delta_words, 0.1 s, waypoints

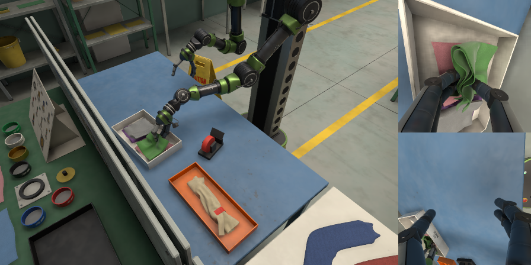R -120 822 1278, -27 94 -21, 85 33 41, 109, tips 0 -64 146, 12 62 147, -12 63 147. L -229 897 829, -35 87 -35, -61 -50 -61, 0, tips 0 8 146, 12 -6 147, -12 -7 147. Base. Camera 944, -2 72 69, 100 3 0

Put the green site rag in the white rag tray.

R right 1 away 1 tipaway 0 open 1i500500500m500500500 L left 1 up 4 away 1 tipleft 1 open 1t500502499i500497499m500498499 B500500500
